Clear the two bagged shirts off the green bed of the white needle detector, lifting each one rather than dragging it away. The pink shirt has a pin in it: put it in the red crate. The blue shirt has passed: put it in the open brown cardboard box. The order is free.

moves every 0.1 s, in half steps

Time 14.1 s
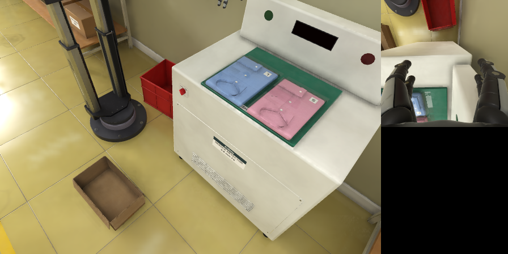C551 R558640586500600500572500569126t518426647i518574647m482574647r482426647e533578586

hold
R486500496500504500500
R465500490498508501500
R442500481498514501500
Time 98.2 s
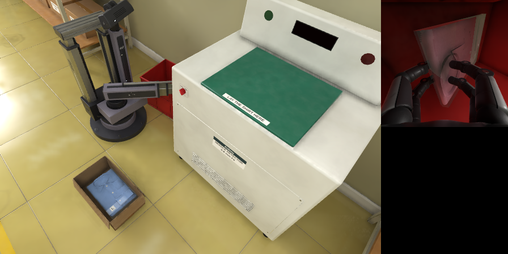C551 R494863626476588542433454558029t519471647i518517639m482515640r482474648e485810597

R491510508495500491500t500499500i500501501m500502501r500499500
R488504508496500495500t500500499i500502501m500503501r500500499
R490502506499500498500t500500499i500502501m500504501r500500499
R490500506t500496499i500512504m500513504r500492498
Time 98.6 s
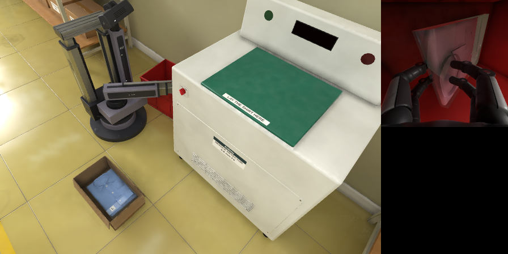C551 R492864628477588542433455558035t519468647i518519640m482517641r482471648e482810599

R490500506500500500500t499490499i500524506m500525505r500485497
R492500506t499483499i500534505m500529505r500479497
R495502504499500498500t499478498m500524502r500475497
R497504503497500497500t499475497i500519501m500519501r500477498
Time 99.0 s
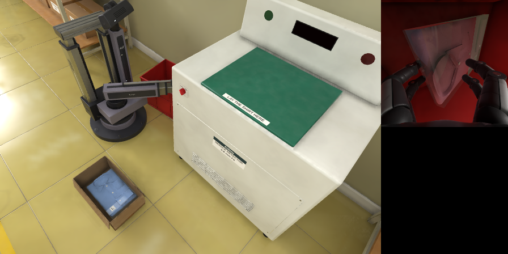C551 R491864629477588541432455559091t518445646i518552646m482548647r482446645e480810600

R497504503497500497500t500476496i500515500m500517500r500484500
R497504503499500496500t500484498i500509500r500494501
R497504503499500496500t500500502r500500502
Rt500509503
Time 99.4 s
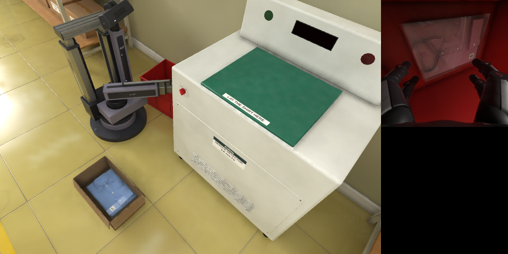C551 R490865629480590540431458559117t518429645i518563646m482562647r482436646e478810601

R500502500499500498500t500510503
R500502500m500501500
hold
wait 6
R501500502
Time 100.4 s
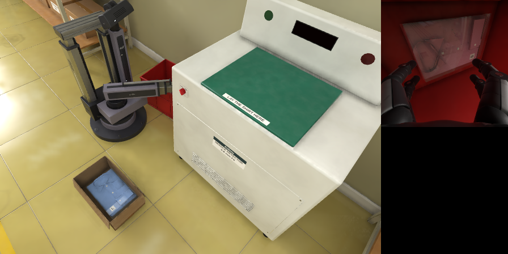C551 R490865629480590539431459559110t518437647i518563646m482563647r482437647e478810601

R501494502e500494500
R500484500e500482500
R500472500e498472501
R500462500e500464500
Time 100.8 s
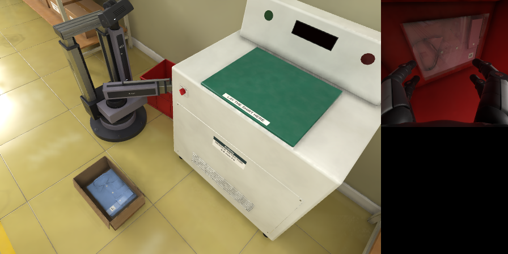C551 R490862629480590539431459559110t518437647i518563646m482563647r482437647e478806601

R500454500e499458498
R500448500e500456497
R500444500e502456496
R500446500e502456496
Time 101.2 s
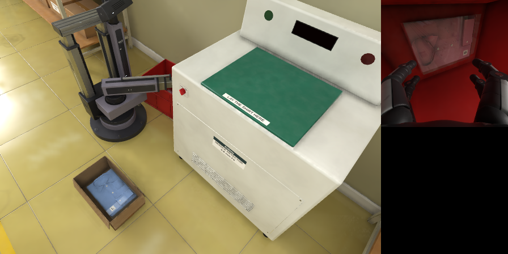C551 R490851629480589540431458559110t518437647i518563646m482563647r482437647e478796601

R500446500e500456497
R500446500e500456500
R500448500e500456500
R500444500e499456498
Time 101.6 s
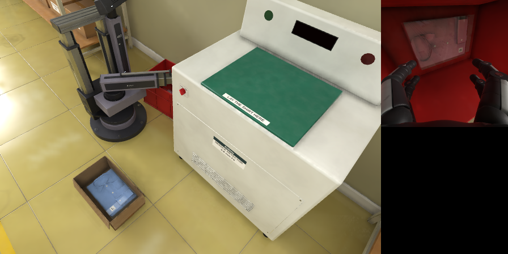C551 R490841629480589541431457559110t518437647i518563646m482563647r482437647e478787601

R500446500e499456498
R500446500e499456498
R500448500e499456498
R500446500e499456498
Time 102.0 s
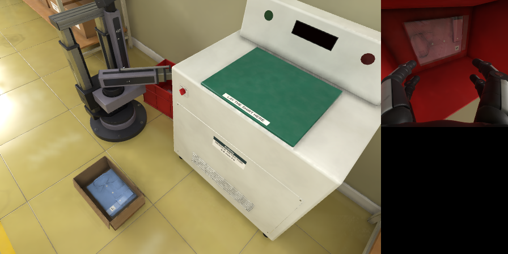C551 R490831629480589541431457559110t518437647i518563646m482563647r482437647e478777601

R500446500e499456498
R500444500e499456498
R500448500e499456498
R500448500e498456501
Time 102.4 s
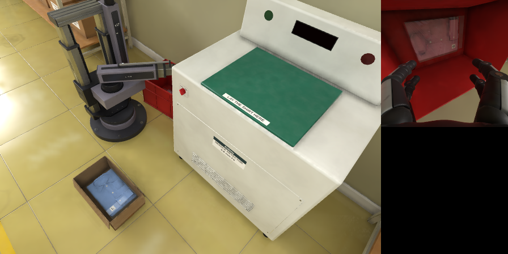C551 R490821629480589541431457559110t518437647i518563646m482563647r482437647e478767601

R500446500e499456498
R500448500e499456498
R500448500e499456498
R500448500e500456500
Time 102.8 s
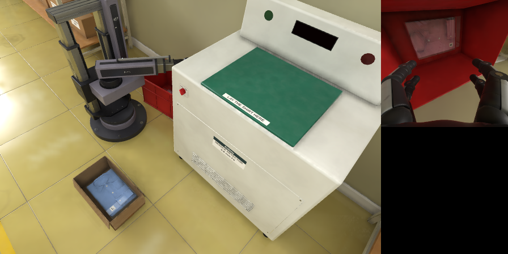C551 R490811629480589540431458559110t518437647i518563646m482563647r482437647e478757601

R500452500e498456501
R500460500e497456505
R500472500e495468504
R500484500e498482501
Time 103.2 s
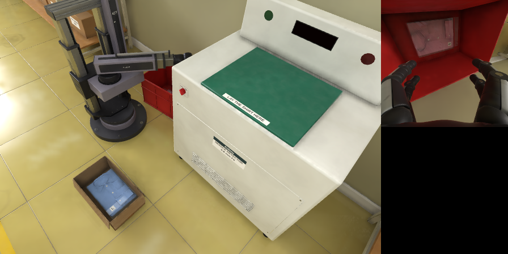C551 R490803629480590539431459559110t518437647i518563646m482563647r482437647e478748601

hold
hold
hold
hold
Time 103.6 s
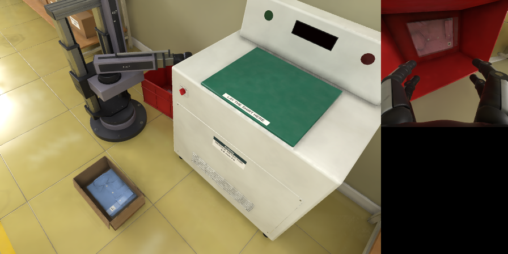C551 R490803629480590539431459559110t518437647i518563646m482563647r482437647e478747601

hold
hold
hold
hold
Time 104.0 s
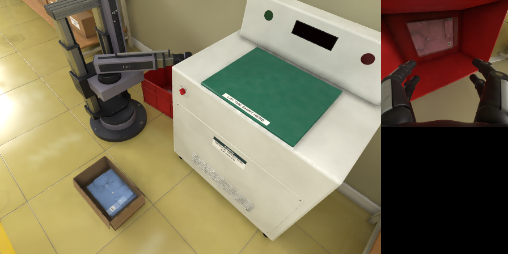C551 R490802629480590539431459559110t518437647i518563646m482563647r482437647e478747601

done
